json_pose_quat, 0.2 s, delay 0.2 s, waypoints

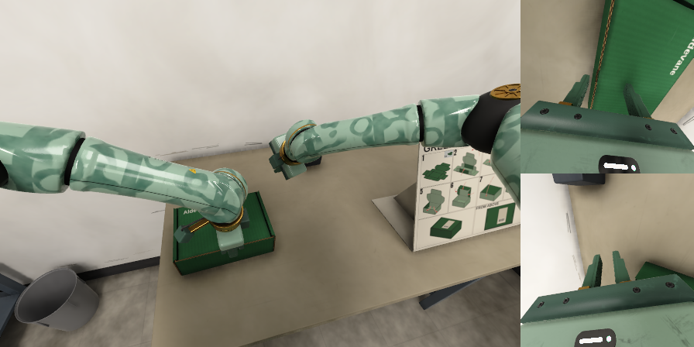R 617 -185 138, 60 10 -80, -76 -25 -60, 21. L 431 -14 90, 18 0 -98, 98 4 18, 62. Base. Camera 144 -20 569, 71 -17 -68, -24 -97 0
{"right": {"position": [0.617, -0.185, 0.138], "rotation": [0.233, -0.759, 0.568, -0.218], "gripper": 0.021}, "left": {"position": [0.431, -0.014, 0.090], "rotation": [0.065, 0.689, 0.719, 0.064], "gripper": 0.062}, "base": [0.000, 0.000, 0.000]}

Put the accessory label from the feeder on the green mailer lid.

{"right": {"position": [0.629, -0.260, 0.128], "rotation": [0.289, -0.732, 0.461, -0.410], "gripper": 0.027}, "left": {"position": [0.455, 0.000, 0.160], "rotation": [0.072, 0.690, 0.720, 0.007], "gripper": 0.013}}
